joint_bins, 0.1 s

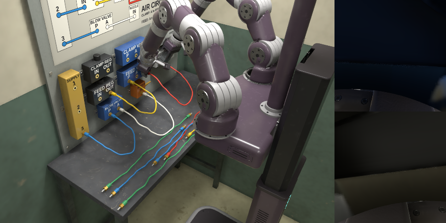R joints 12 31 28 88 55 19 -61, 560 -236 1023, 42 19 -89, 2 -98 -20, 26. L joints -25 38 28 78 -92 -13 129, 558 -102 1023, 42 -44 -79, 1 -87 49, 26. Torso joints 815. Base. Camera -219 857 1693, 45 -67 -59, -81 -58 3

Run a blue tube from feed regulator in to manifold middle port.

128 126 128 129 128 128 128 71 128 126 129 129 129 128 127 71 128 128 128 128
